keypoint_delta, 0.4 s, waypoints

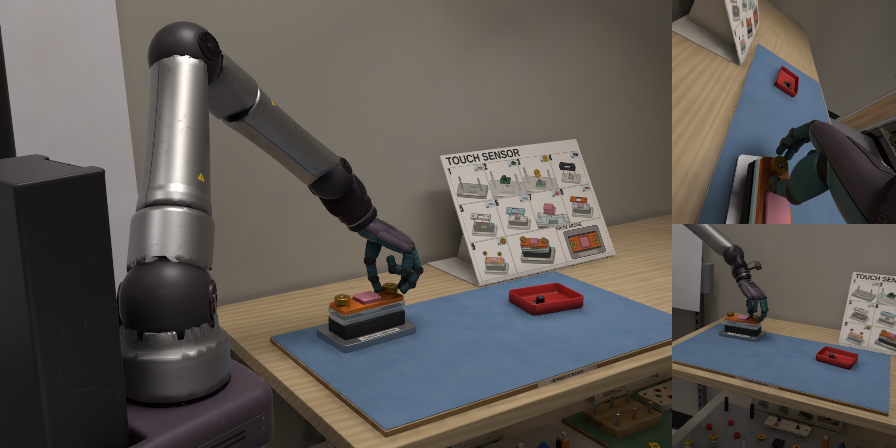R 93 475 1317, -1 100 -1, 99 1 16, 30, tips 16 24 124, 24 69 125, 6 70 125, -10 41 63, -21 39 57. Base. Camera 571, 0 26 96, 100 1 0

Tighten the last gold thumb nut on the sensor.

R498499499514501469489500534t500501500i499501500m500500500r500500502l500500502 B500500500
